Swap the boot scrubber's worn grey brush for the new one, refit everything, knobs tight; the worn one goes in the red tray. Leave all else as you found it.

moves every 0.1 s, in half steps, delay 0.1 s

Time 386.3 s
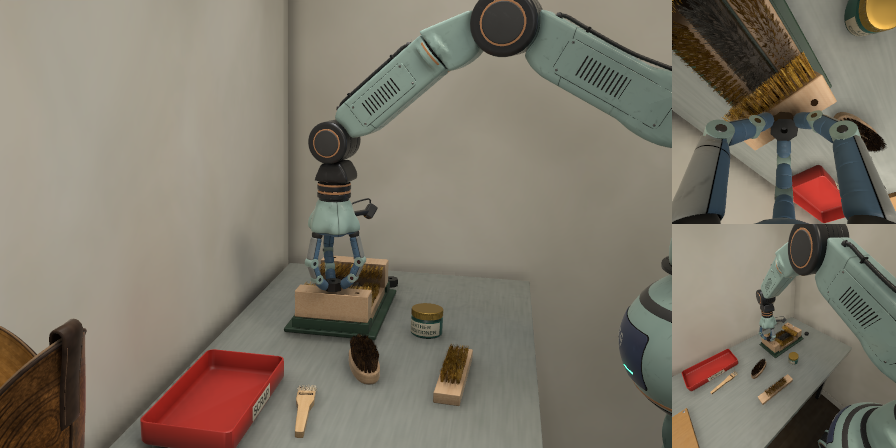C514 R499608579500600499530499405027t500478646i518511646m481511647e566496553

R500498500500390502500
R500498500502430500500
R500500500502474500500
Rt500509497i488494495m513493494
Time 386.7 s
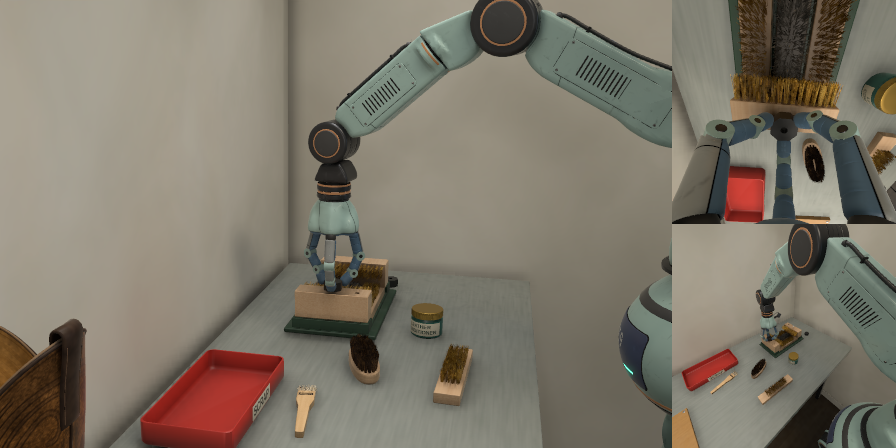C514 R499608579500600500581500441027t500478646i519511646m481510647e566496553

Rt500507497i490495495m510494495
Rt500505498i492496497m508495497
Rt500502499i497499499m503498499
R500498500500502500500t500499500i501501500m500501500
R500500500500504500500t500497500i503502500m498502500
R500500500500510500500t500495500i504502500m496502500
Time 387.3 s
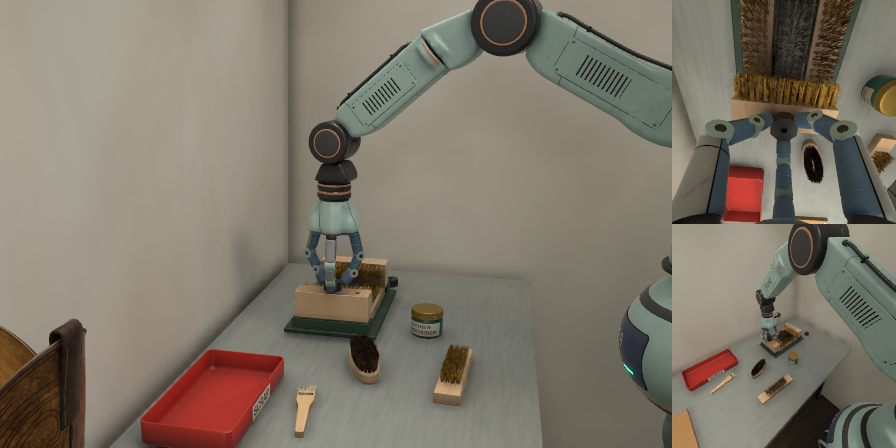C514 R499608579500600500580500441030t500476646i520511647m480511647e566496553

R500500500500546500500t500495500i505503500m494503499
R500500500500586500500t500497500m496502499
R500500500500604500500i502501500
R500500500500604500500
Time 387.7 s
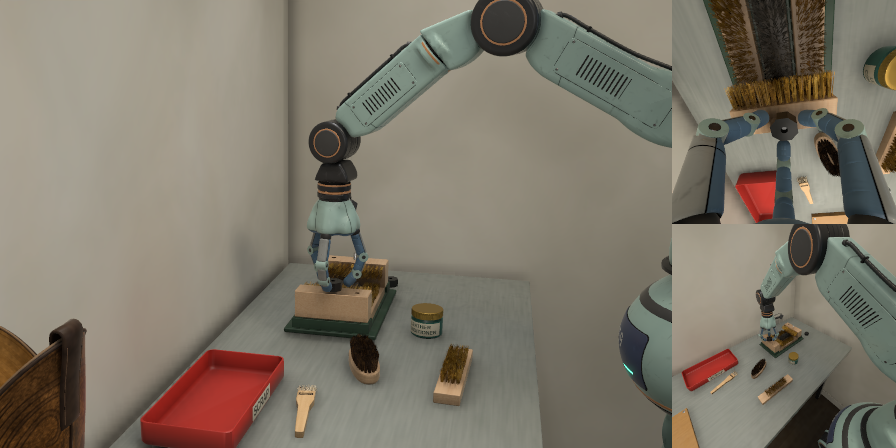C514 R499608579500600500547500412041t500471646i525514647m475514646e566496553

R500500500500606500500
R500500500500608500500
R500500500500608500500
R500500500498608500500
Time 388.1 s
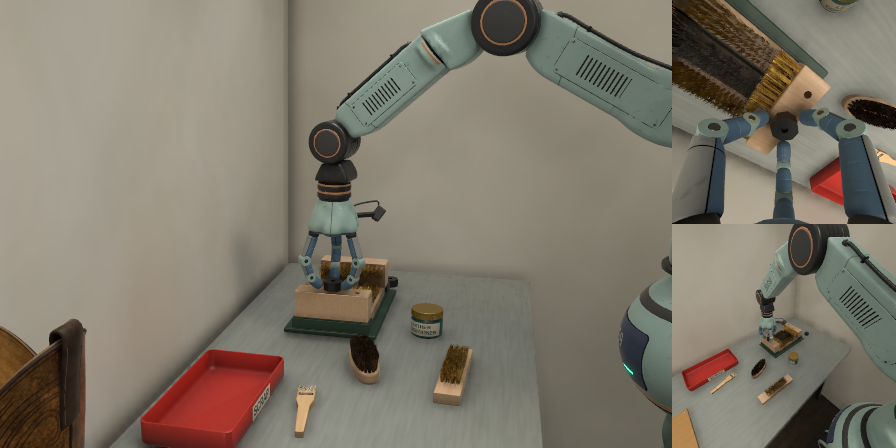C514 R499608579500600500480500402041t500471646i525514647m475514646e566496553

R500500500498606500500
R500500500500606500500
R500500500500608500500
R500500500500598500500
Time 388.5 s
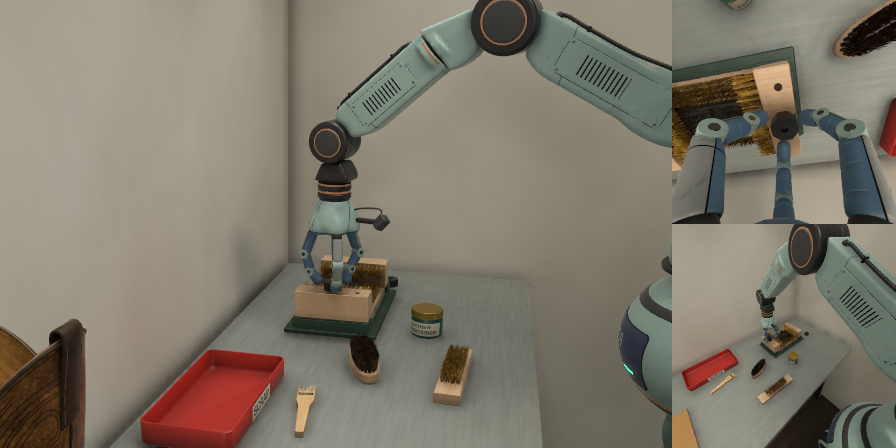C514 R499608579500600500415500447041t500471646i525514647m475514646e566496553

R500500500500560500500
R500500500500522500500
hold
hold
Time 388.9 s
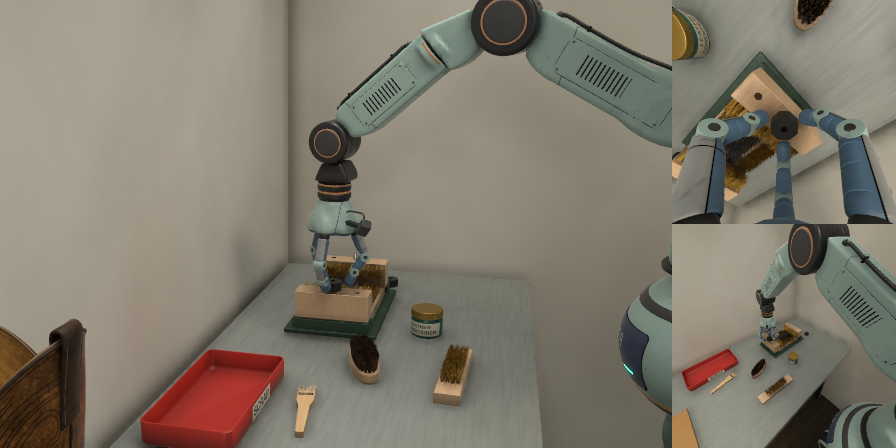C514 R499608579500600500400500492041t500471646i525514647m475514646e566496553

Rt500504500i495498500m504498500
R500500500500498500500
R500500500500496500500t500504500i495497500
R500500500500490500500t500504500i495497500m504498500
R500500500500454500500t500504500i500499499m504498500
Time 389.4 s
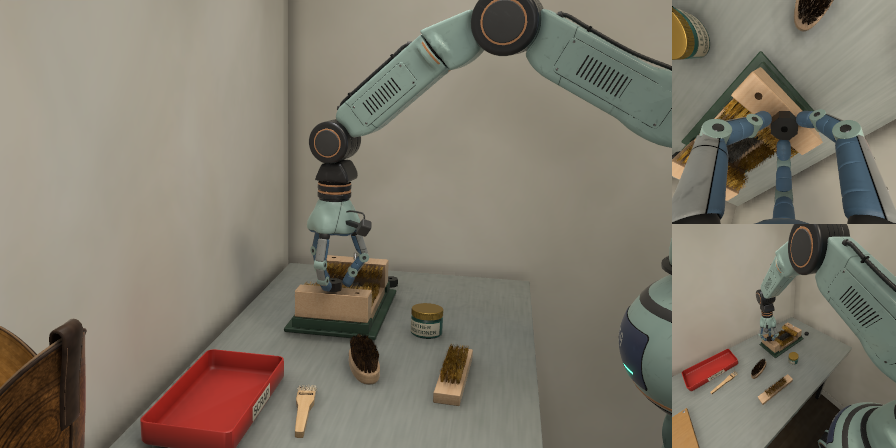C514 R499608579499600500401500489033t500476646i521512647m478512646e566496553

R500500500500414500500t500499500i500500499m504498500
R500500500500396500500t500501500i498498499m500501500
R500500500500392500500t500504499i493495498m506498498
R502500500500394500500t500509497i487492495m511495495
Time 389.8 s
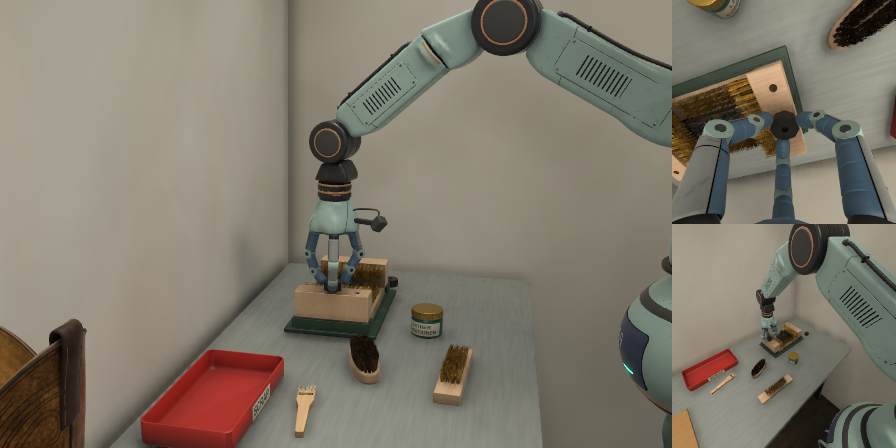C514 R499608579499600500419499441031t500476647i521512647m480510647e566496553

R502500500500394500500t500511495i484490493m515493493
R500500500500392500500
R500500500500394500500t500509496i486490493
R500500500502392500500m515495493
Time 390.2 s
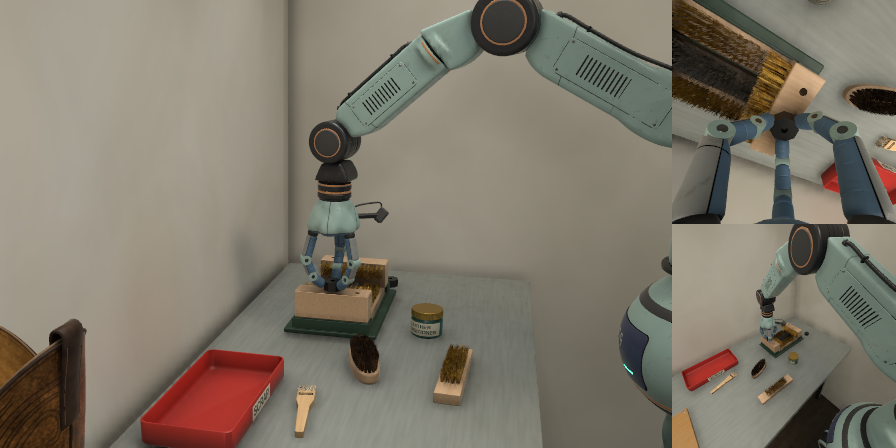C514 R499608579500600499486499401027t500479646i518512647m480509646e566496553

R500500500502390500500i487490493
R502500500500392500500
R502498501500400500500
R500496502500438500500
